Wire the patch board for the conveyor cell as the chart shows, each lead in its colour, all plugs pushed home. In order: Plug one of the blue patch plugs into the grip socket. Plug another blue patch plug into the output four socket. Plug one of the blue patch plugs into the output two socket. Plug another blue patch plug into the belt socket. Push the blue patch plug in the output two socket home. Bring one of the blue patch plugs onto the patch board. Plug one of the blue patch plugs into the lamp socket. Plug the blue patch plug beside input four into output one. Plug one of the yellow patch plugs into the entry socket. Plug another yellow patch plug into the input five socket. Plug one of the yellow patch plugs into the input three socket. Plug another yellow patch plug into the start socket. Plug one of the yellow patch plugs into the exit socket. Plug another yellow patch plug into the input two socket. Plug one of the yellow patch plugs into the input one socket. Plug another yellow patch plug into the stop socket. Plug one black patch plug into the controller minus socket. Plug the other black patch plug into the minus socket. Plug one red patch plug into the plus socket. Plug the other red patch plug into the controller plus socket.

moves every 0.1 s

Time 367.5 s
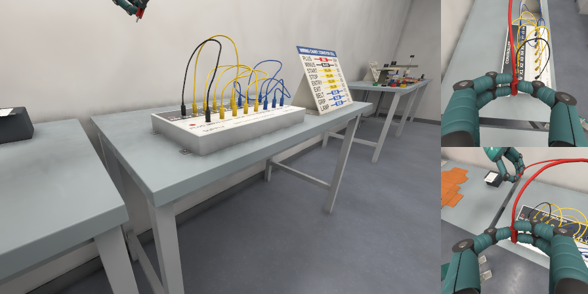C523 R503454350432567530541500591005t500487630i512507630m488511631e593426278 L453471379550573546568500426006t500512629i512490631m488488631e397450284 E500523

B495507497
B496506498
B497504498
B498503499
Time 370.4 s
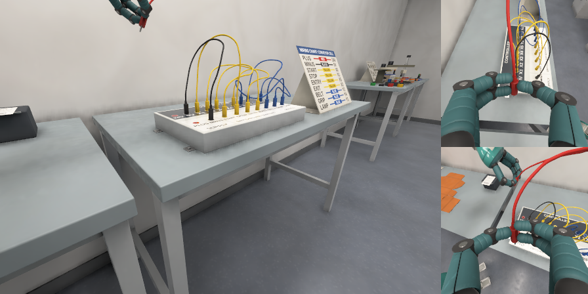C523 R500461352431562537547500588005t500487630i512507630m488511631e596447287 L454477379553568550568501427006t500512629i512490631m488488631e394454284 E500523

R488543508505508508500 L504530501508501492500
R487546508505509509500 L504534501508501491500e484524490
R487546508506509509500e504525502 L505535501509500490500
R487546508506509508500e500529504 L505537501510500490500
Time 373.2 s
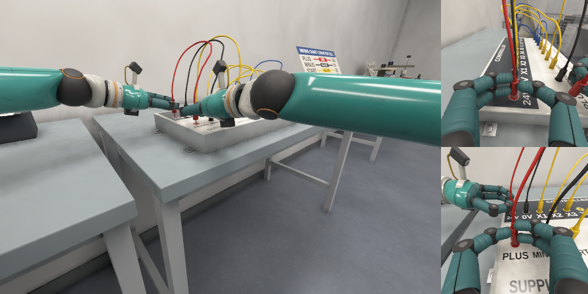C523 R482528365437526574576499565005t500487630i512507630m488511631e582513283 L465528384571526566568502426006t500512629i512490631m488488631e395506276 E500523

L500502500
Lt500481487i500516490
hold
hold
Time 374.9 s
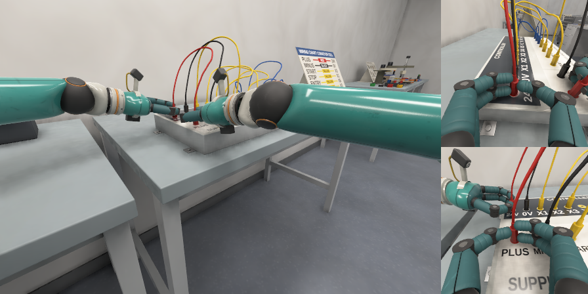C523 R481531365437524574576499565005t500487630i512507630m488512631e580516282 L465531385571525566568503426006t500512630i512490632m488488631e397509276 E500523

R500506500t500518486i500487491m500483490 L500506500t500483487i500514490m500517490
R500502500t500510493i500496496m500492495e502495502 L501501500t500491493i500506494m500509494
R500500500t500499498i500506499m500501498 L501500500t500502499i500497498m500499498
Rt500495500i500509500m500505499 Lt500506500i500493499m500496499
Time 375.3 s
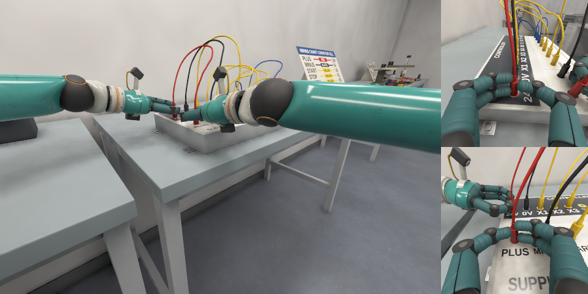C523 R482531365437526574576499565006t500487630i512509630m488512631e581515282 L465531384571527566568502426007t500512629i512489631m488488631e396508276 E500523

Rt500494500i500509501m500505500 L500499499i500493500m500495500
R500499499i500508501m500505500 Lt500506501i500494501
R501499499t500498500i500503501m500502501 L498499499t500502500i500497500m500498500
R502500498 L497500498i500499500
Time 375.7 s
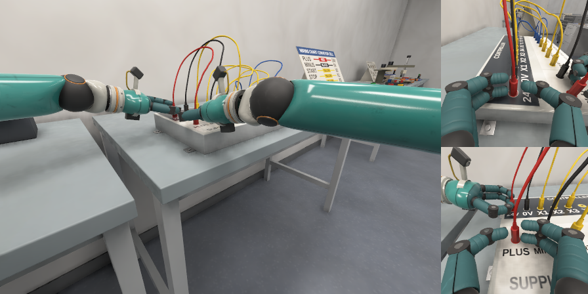C523 R482531364437526574576499565018t500482630i512518631m488517630e582515282 L465530384571526566568502426019t500519630i512483631m488483631e396508275 E500523

R504500495t500501500i500499500 L495500495t500499500i500501500
R507499491 L492499492
R511497487 L488496489e484494491
R513493485 L486492487
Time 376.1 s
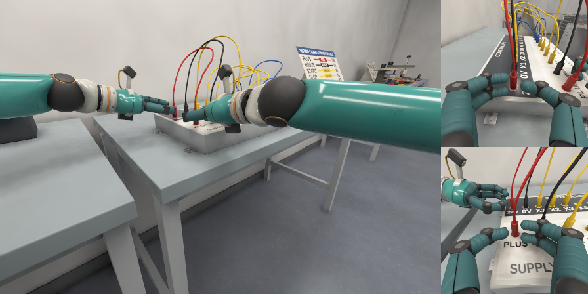C523 R485530360437526574576499565017t500483630i512517631m488517631e586515280 L461529381570526566568502427017t500518630i512483631m488483630e391506273 E500523

R516484482 L483485483
R517475479e526486496 L481475481
R518467478e527480497 L480466481
R519463478e526477497 L479463480
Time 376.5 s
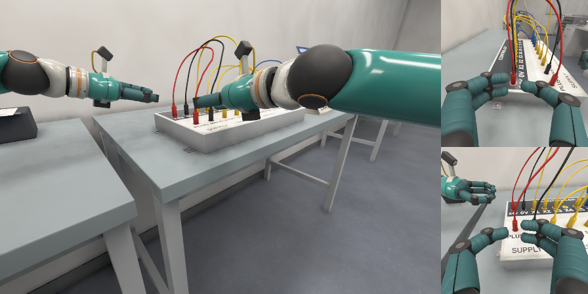C523 R492520352437526574576499565017t500483630i512517631m488517631e596510278 L453519373570526566568502427017t500518630i512483631m488483630e380498266 E500523

R520463477e527476495 L477463479500501500500
R522466475e527477492 L476466477
R523467473e528476490 L475466476
R523468473e527474488 L475468476
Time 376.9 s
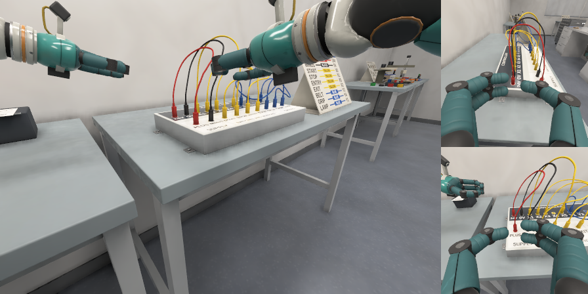C523 R502503340437526574576499565017t500483630i512517631m488517631e609499275 L442503363570526566568502427017t500518630i512483631m488483630e369485256 E500523

R520473476e523476488 L478473479
R516478481e518480489 L483478483
R509489490e510489494 L491489491
Re503496498
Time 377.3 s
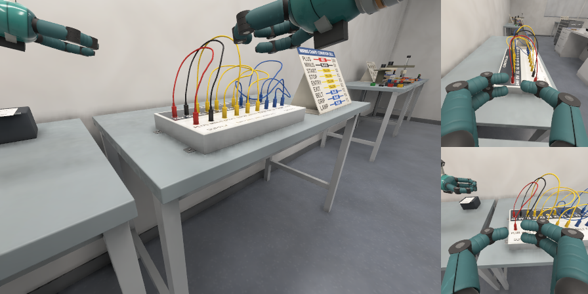C523 R509494332437526574576499565017t500483630i512517631m488517631e617491270 L434493355571526566568502427017t500518630i512483631m488483630e364478247 E500523

R500500501 L500501501
hold
hold
hold
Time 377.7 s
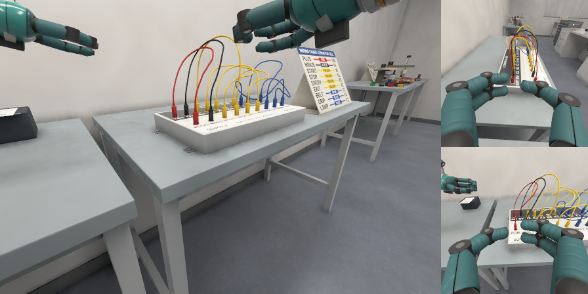C523 R509494332437526574576500565017t500483630i512517631m488517631e617491270 L434493355571526566568502426017t500518630i512483631m488483630e364479247 E500523

hold
hold
hold
hold
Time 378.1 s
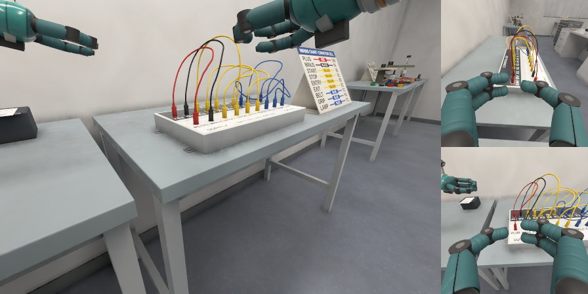C523 R509494332437526574576499565017t500483630i512517631m488517631e617491270 L434493355571526566568502426017t500518630i512483631m488483630e364479247 E500523

hold
hold
hold
hold
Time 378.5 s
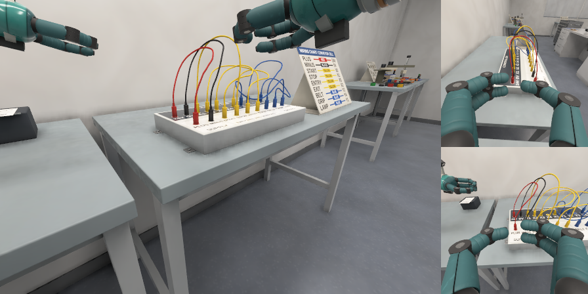C523 R509494332437526574576499565017t500483630i512517631m488517631e617491270 L434493355571526566568502426017t500518630i512483631m488483630e364479247 E500523

done
